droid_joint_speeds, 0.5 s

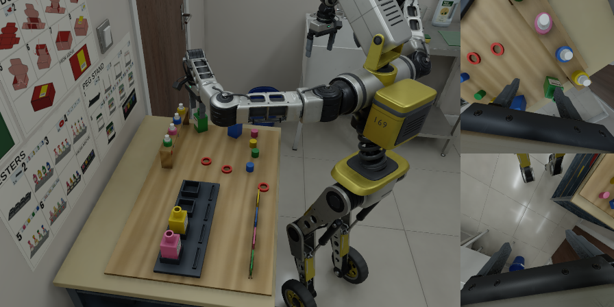R joints 132 32 -109 103 -55 87 -115, 389 -110 294, 0 0 -100, 0 100 0, 110. L joints 86 66 -80 83 88 -96 -78, 469 418 149, -1 0 -100, 100 -9 -1, 70. Torso joints 440. Base. Camera -541 986 899, 62 -45 -64, -57 -82 2

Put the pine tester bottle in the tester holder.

[0.00, 0.00, 0.00, 0.00, 0.00, 0.00, 0.00, 0.00, -0.03, -0.39, 0.00, -0.34, -0.07, 0.05, 0.00, 0.37, 0.001, 0.000, 0.000, 0.000]
